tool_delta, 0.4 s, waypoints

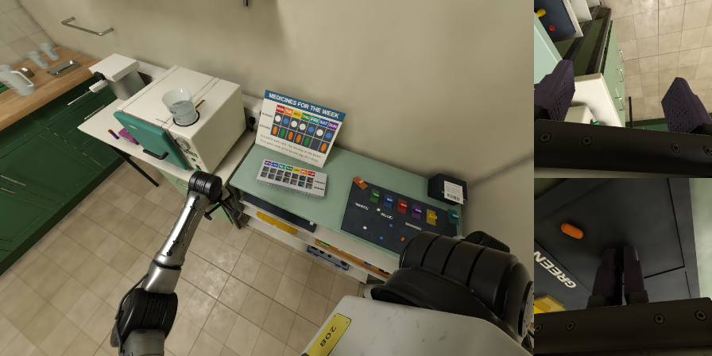R 734 804 102, 1 100 0, -63 1 -78, 7. L -180 638 245, 0 100 0, -74 0 -67, 94. Base. Camera 1715, 0 87 50, 100 0 0

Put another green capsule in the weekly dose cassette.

R439500459500499500493 L500500500
